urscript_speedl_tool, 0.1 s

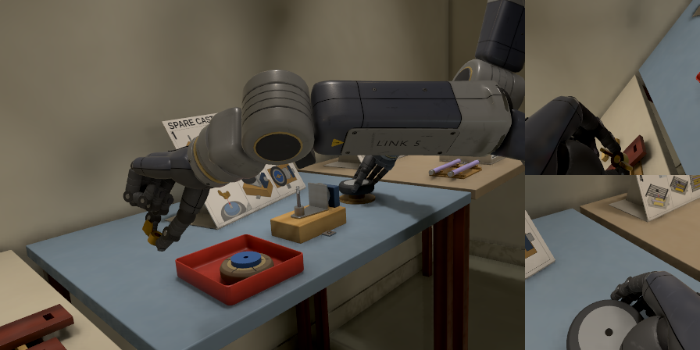R 236 283 1147, -55 82 16, 27 0 96, 93, tips 15 -9 124, 21 98 125, 4 99 125, -13 96 121, -28 96 107. L -147 167 510, -49 86 10, 58 41 -70, 6, tips 15 -30 124, 16 -59 126, 7 -43 68, -10 -41 60, -22 -41 55. Base. Camera 1130, -2 20 98, 100 9 0

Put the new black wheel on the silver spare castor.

speedl(in_tool([0.000, 0.000, 0.000, 0.00, 0.00, 0.00]), a=5) # right
rq_move(52) # right
set_thumb([0.000, 0.029, 0.001]) # right
set_index([0.000, -0.012, 0.000]) # right
set_middle([-0.009, -0.009, 0.000]) # right
set_ring([0.000, 0.000, 0.000]) # right
set_little([0.000, 0.000, 0.000]) # right
speedl(in_tool([0.000, 0.000, 0.000, 0.00, 0.00, 0.00]), a=5) # left
rq_move(255) # left
set_thumb([0.000, 0.000, 0.000]) # left
set_index([0.000, 0.000, 0.000]) # left
set_middle([0.000, 0.000, 0.000]) # left
set_ring([0.000, 0.000, 0.000]) # left
set_little([0.000, 0.000, 0.000]) # left
set_base([0.000, 0.000, 0.00])
